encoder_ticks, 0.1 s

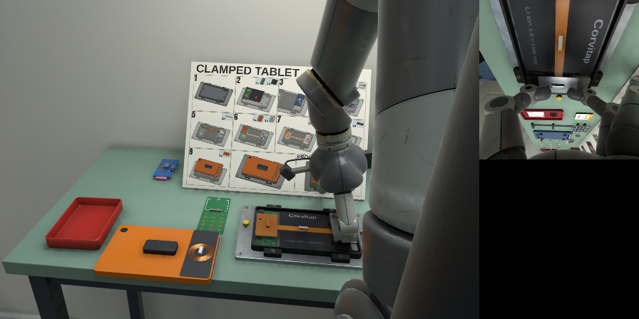R joints 8 11 -13 129 -30 50 5, 401 -197 32, -11 -22 -97, 89 -45 0, 27, tips 0 -26 158, 30 125 157, 0 24 160, -30 123 159. Torso joints 666. Base. Camera -76 219 476, 82 -33 -46, -37 -93 2
2143,2175,1903,3513,1704,2620,2110,27,0,-26,158,30,125,157,0,24,160,-30,123,159,666,0,0,2048

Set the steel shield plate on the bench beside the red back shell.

2144,2175,1903,3514,1704,2619,2109,17,0,-21,158,30,125,157,0,19,160,-30,125,156,666,0,0,2048
